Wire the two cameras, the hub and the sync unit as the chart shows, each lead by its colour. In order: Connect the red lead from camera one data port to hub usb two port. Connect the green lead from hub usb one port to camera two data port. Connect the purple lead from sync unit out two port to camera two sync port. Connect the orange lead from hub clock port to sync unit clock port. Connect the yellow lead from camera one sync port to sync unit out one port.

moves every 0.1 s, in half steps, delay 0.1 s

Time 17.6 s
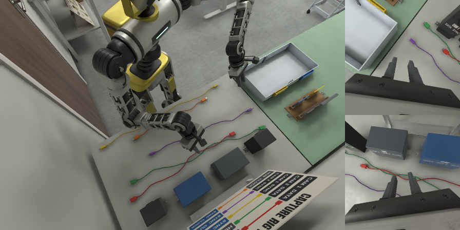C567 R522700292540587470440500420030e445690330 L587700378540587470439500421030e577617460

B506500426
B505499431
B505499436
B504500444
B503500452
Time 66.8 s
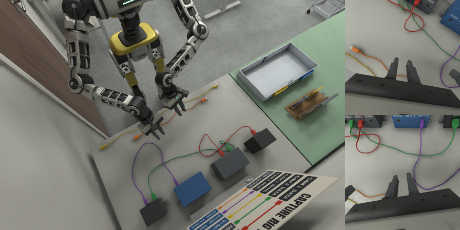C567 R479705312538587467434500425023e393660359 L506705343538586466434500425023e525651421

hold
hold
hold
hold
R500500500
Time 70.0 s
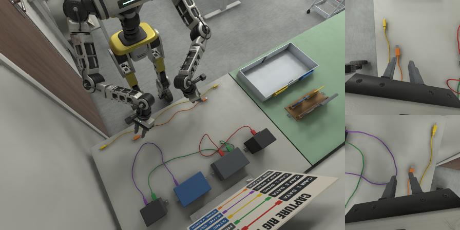C567 R450713316472587458417500555033e400672368 L532712368549587512524500403033e530658429

R483514506500538500500 L513520517500476500500
R485514505500538500500 L508524514500476500500
R487516506500536500500 L506528510500476500500
R490520506500534500500e522496502 L503528506500478500500
R494524503500522500500e516496500 L502526504500486500500
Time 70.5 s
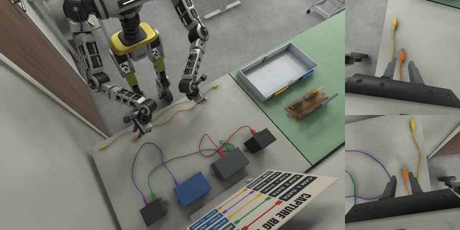C567 R445718318459587472443500582033e405673370 L535719372544587523547500412033e528660429

R499524502500508500500 L500522500
R499516502 L500514500
hold
hold
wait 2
R498514499500500500496 L508512502500500500496
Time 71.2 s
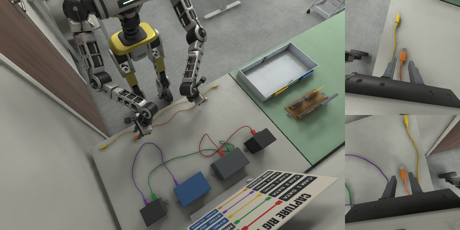C567 R445722318457587475449500586033e407673371 L535722373543587525551500414033e525661428

R496526500 L518522506
R492532498 L520528509502498501500
R490528497 L517528507
R491520495500500500500 L510522506
R493512496 L507514504
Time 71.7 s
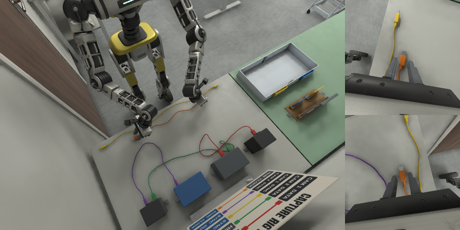C567 R443727318457587475449500586029e407674372 L539727374542587526552501414029e525662429

hold
hold
R500500500500500500471 L500500500500500500471
hold
hold
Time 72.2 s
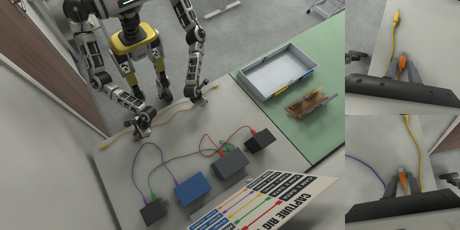C567 R442729317457587475449500586029e407674372 L540730375542587526552501414028e525663429

hold
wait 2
R500482500500496500500 L500482500500504500500e517492503
R501464498500490500500 L499464497500510500500
R504460498500478500500 L500460496500522500500
R507466500500468500500 L499464495500532500500
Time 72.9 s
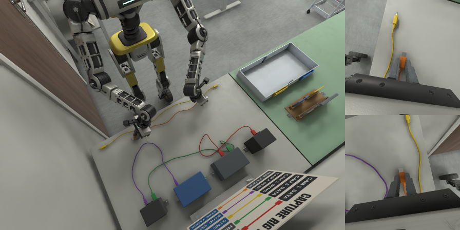C567 R442726317458587473446500584016e405674371 L540726374543587524549500413016e528662430

R509470501500464500500 L495468492501536498500
R515470502500462500500 L491470488500536500500
R521472503502462501500e478492490 L488474486500536500500
R525476505502464501500e481490489 L484478484500538500500
R528482507500464500500 L480482479500538500500
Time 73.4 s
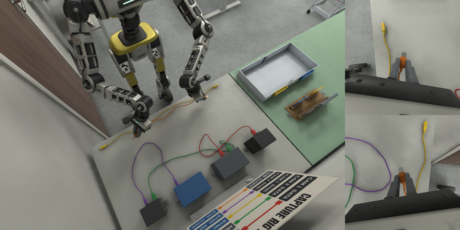C567 R446717317469587461422500562016e398673370 L538717372549587509518500402016e534660434

R530486508500462500500 L477484477502536501500
R532490512500462500500 L474488478502536501500
R533494510500464500500 L472492477500536500500e506488497
R535498511500464500500 L474496478500536500500
R535498511500462500500 L473498475500536500500
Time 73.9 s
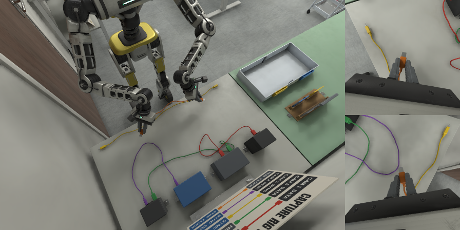C567 R454714320484587453405499532016e395672369 L531714366550587492483501401016e536658434

R534498513501462498500 L472500477500538500500
R534500513501464498500 L470500476500538500500
R534502513500464500500 L472500477499538502500
R537500512500462500500 L470500476499536502500
R536500514500462500500 L471502478500536500500
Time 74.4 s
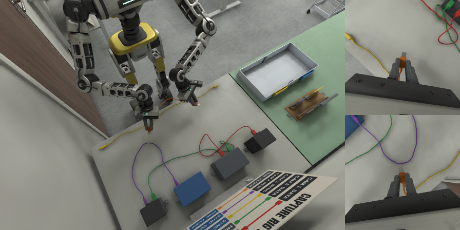C567 R464714323501587450400500497016e393671368 L524713359544587476450501413016e537656434

R535500516501462498500e493490491 L468500476500538500500
R535500516501462498500 L470500476500538500500
R536500514500464500500 L469500477500536500500
R535502516500464500500 L469502477500536500500e501488494
R533502515500464500500 L471500478500536500500
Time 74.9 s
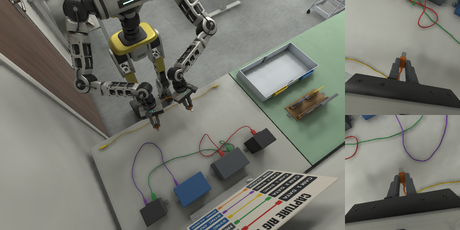C567 R472714327517587453406500466016e392670366 L517713354534587463426501433016e537655433

R526500511500468500500 L475500483502530501500
R520500509501476498500 L481500489501524503500
R512500507501486498500 L491500492499514502500
hold
hold
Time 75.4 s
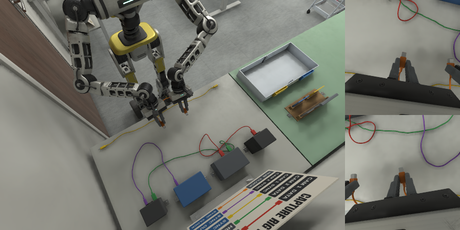C567 R480714330529587460419500441016e392668365 L510714349522587456410500456016e538653432

hold
B502500500
B511500500
R501500498 B525500500
B539500501
B550500501
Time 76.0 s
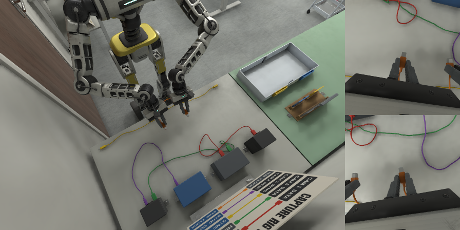C567 R482713327530587460420500441016e395668361 L512713345522586455410500456016e540653428

B557500501
B561500501
B560500501
B556500501
B548500500
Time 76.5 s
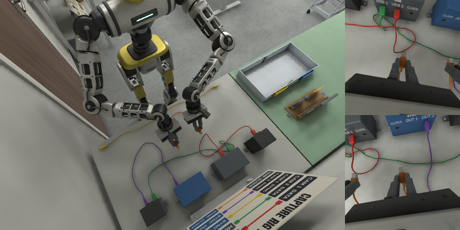C567 R499714301530587460420500440016e411668335 L529714319522587456410500456016e556653403

B537500500
B523500500
B509500501
hold
hold
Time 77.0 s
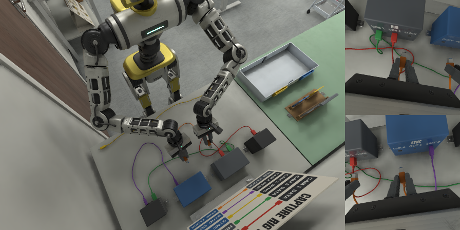C567 R508714286530587461420500440016e420668320 L538714304522587456410500455016e565653388

hold
L500502500501500498500
hold
hold
hold
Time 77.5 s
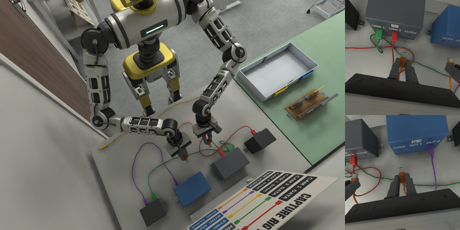C567 R508714286530587460420500440016e420668321 L538714305523587456410501455016e565653389

R519522476 L504522465
R536542456498502499500 L506542436500502500500
R533538461 L505540440
R518522478 L504522465
R508506491 L501506487
